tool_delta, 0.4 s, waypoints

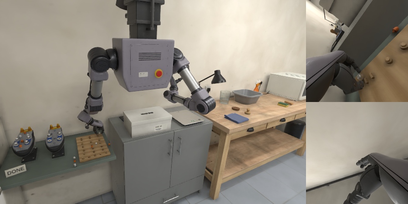R 215 246 1376, 64 -68 35, -74 -41 54, 96, tips 15 -12 123, 26 105 124, 5 106 125, -16 106 122, -40 102 103. L -440 783 1335, -7 97 25, -90 5 -44, 13, tips 15 -27 124, 22 -66 126, 5 -44 74, -11 -40 66, -27 -38 59. Base. Camera 813, 1 34 94, 100 -3 0

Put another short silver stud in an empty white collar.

R501500500501501499500 L500500500500500501491t500496500i500510499m500500500r500500500l500500499 B500500500
